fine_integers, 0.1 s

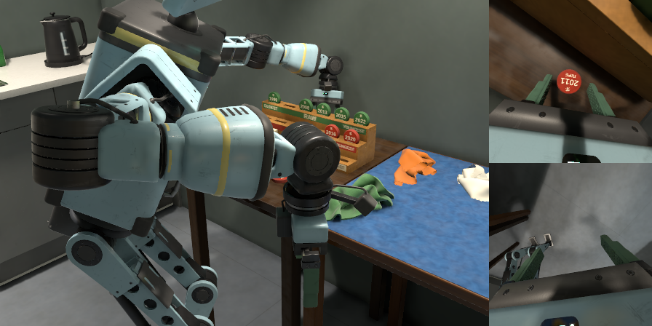R 336 -507 957, 0 0 -100, 0 -100 0, 110. L 519 565 806, -13 -29 -95, -92 39 0, 67. Base. Camera 261 -1139 1442, -2 91 -42, 100 1 -4
33565,-50689,95668,31416,2,3,11000,51869,56547,80566,15761,-23890,2512,6750,0,0,0

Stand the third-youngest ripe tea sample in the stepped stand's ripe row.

33563,-50689,95666,31414,8,0,11000,51938,56667,79519,15966,-23865,2493,6750,-13,6,3
